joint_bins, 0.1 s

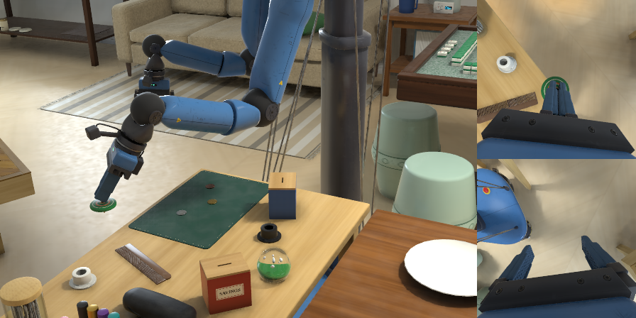R joints 2 -2 113 5 -105 99, 439 -208 58, 11 8 -99, 98 -16 10, 94. L joints 26 17 94 14 -80 156, 609 411 119, 55 0 -84, 1 -100 0, 6. Torso joints 660. Base. Camera 547 1695 768, -18 -89 -42, -98 21 -5

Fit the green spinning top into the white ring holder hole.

128 128 128 128 128 128 255 130 130 124 128 129 128 1 128 128 128 128
